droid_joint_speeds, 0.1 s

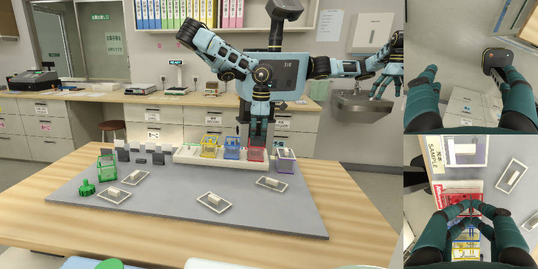R joints -44 135 40 123 110 -63 79, 395 -189 991, 0 1 -100, 94 -33 0, 0, tips 19 -7 131, 19 8 132, -19 8 130, -19 -7 131. L joints 117 102 -89 125 -78 116 -65, 301 420 1109, 0 0 -100, 0 -100 0, 112, tips 19 66 131, 19 -66 131, -19 -66 131, -19 66 131. Torso joints 719. Base. Camera 1158 -514 1281, -93 14 -34, 15 99 0

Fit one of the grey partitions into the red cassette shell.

[-0.05, 0.02, -0.03, 0.00, -0.05, 0.05, 0.02, 1.00, 0.000, 0.000, 0.000, 0.000, 0.000, 0.000, 0.000, 0.000, 0.000, 0.000, 0.000, 0.000, 0.00, 0.00, 0.00, 0.00, 0.00, 0.00, 0.00, 0.00, 0.000, 0.000, 0.000, 0.000, 0.000, 0.000, 0.000, 0.000, 0.000, 0.000, 0.000, 0.000, 0.000, 0.000, 0.000, 0.00]
